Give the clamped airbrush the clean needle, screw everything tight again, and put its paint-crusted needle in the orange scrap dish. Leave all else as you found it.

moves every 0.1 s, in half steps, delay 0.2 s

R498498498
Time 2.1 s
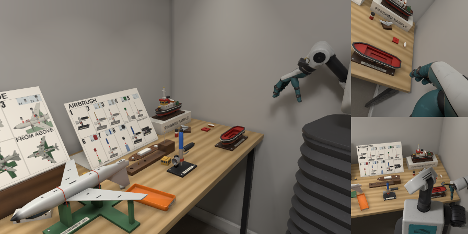C518 R623569529500600500438500578096t515488623i521606624m504606625r487607622l472604602e704566507

hold
Ri501500500r500489501l500498501
Ri502500500m501500500r500458494l502476507
Rm502500500r502436467l506446496
Rm502500500r503448447l507438468
Ri501500500r502475456l504461454
Rl502488462
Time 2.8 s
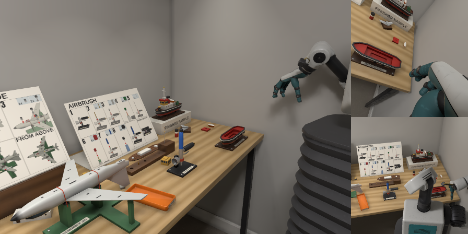C518 R624569529500600500438500578096t515488623i523605624m505606625r488564614l474578609e704566507

Rl500500484
Rr500501495l501500495
B500500503
B499500510
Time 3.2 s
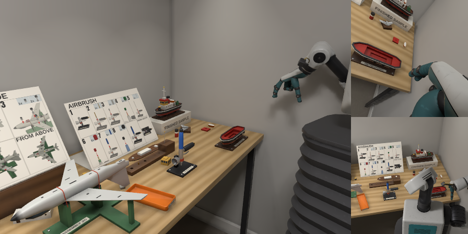C518 R624569529500600500438500578096t515488623i524605624m506606625r490539570l478538561e704566507

Rl500501499 B498500520
B497501530
B496501539
B496501547
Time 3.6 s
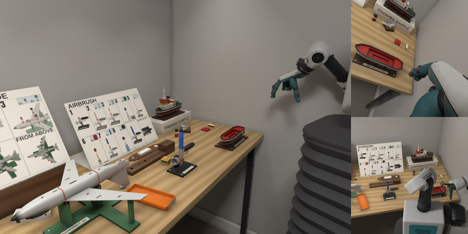C518 R619569528500600500434500575096t515488623i524605624m506606625r490540566l479539560e699566510

B495501555
B494501563
R498496498 B494500568
B493500573
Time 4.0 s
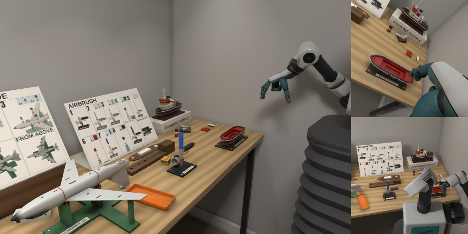C518 R606569523500600500425500566096t515488623i524605624m506606625r490540566l479539560e689566515

B493501577
B493501579
B493501579
B493501578
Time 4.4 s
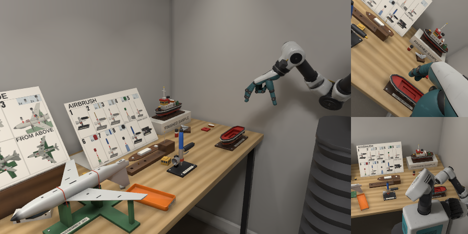C518 R586569510500600500412500548096t515488623i524605624m506606625r490540566l479539560e668566521

B493501578
B493501576
B493501571
B493501566
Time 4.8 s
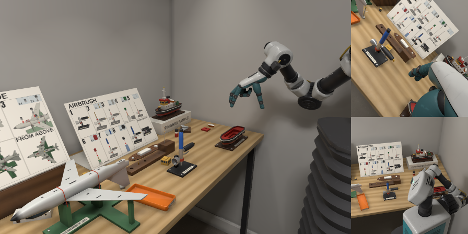C518 R565569489500600500403500523096t515488623i524605624m506606625r490540566l479539560e639566521

B494501558
B496501551
B496501544
B497500534
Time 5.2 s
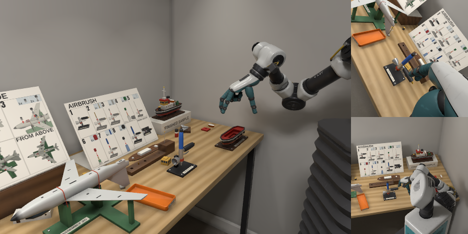C518 R556569473500600500400500506096t515488623i524605624m506606625r490540566l479539560e626566518

B498500525
B499500515
hold
hold
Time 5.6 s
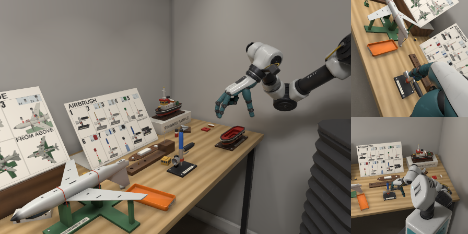C518 R551569462500600500400500494096t515488623i524605624m506606625r490540566l479539560e614566514

R500490496t500501500i500499500m500499500 B500500500
R500458496t500512501i500485501m500488500
R500428496i500485501
R500440498t500514501i500487500m500488500
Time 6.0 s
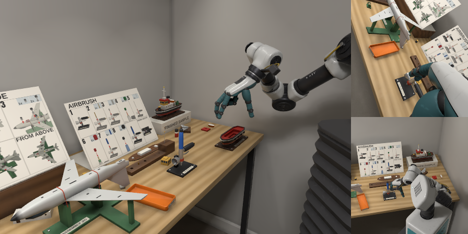C518 R551568461500600500400500494096t515488623i524604625m506606625r490540566l479539560e612565514

Rt500511500i500489500m500488500
Rt500512500i500488500m500488500
Rt500513500i500488500m500488500
Rt500512500i500488500m500488500
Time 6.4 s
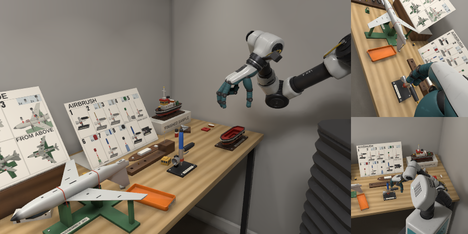C518 R550559461500600500400500494071t515504625i524588625m506591625r490540566l479539560e607562513

R500496496t500510500i500489500m500488500
Rt500509500i500495500m500489500
Rt500504500i500496500m500495500
Rt500503500m500497500
